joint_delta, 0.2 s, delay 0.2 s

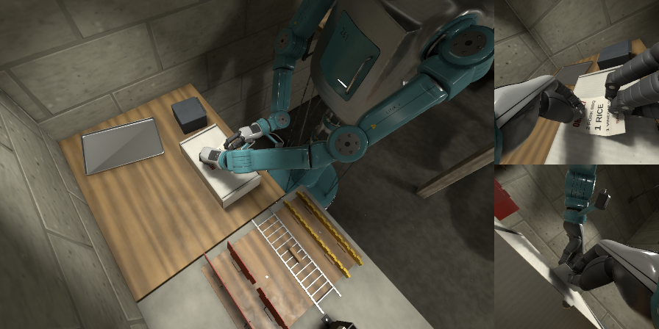R joints 34 -1 -89 52 110 63 -63, 511 42 109, 80 6 -60, 58 20 79, 0, tips 15 41 124, 20 52 125, 4 52 125. L joints 52 12 -63 39 89 -31 -33, 584 65 96, -2 -25 -97, -80 59 -14, 0, tips 15 -44 124, 21 -54 125, 4 -49 124. Torso joints 444. Base. Camera 665 520 899, -22 -44 -87, -94 33 6

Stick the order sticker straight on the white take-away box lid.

R514509492524547485473500t500499500i500501500m500501500 L499492507482510497479501t500496499i500502499m500501501 B500500500
